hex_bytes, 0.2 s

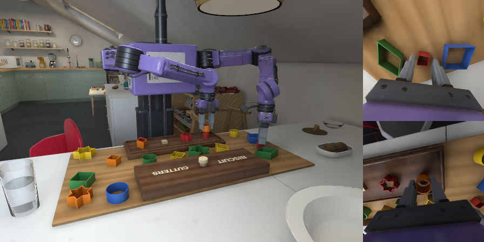R 114 283 912, 0 100 0, 93 0 36, 36. L 342 316 839, 0 100 1, 28 -1 96, 40. Base. Camera 366, 0 27 96, 100 -1 0

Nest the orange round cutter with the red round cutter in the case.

8018018B0800800800A5B80080288580B7FD7FA95C800800800
